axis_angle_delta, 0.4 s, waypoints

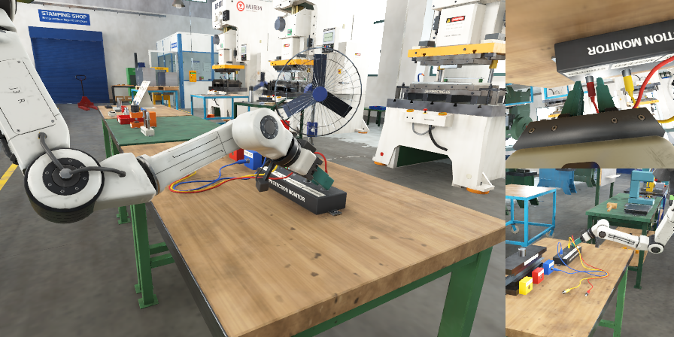R 863 -368 67, 77 -23 -59, 29 96 0, 26. Base. Camera 248 -726 295, 70 66 -28, 69 -72 1

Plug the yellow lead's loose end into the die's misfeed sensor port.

position: -3.5 4.9 1.5; rotation: -0.60 0.18 0.78 12.5
base: 0.0 0.0 0.0
